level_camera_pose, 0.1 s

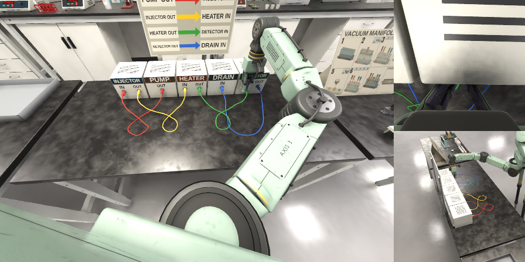R 251 400 589, 0 100 0, 100 0 9, 12. Base. Head 14 53. Camera 1252, 0 79 61, 100 0 0
R563600397500600500600500509012 B500500500 E500500

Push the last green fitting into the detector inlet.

R563600397500600500600500509000
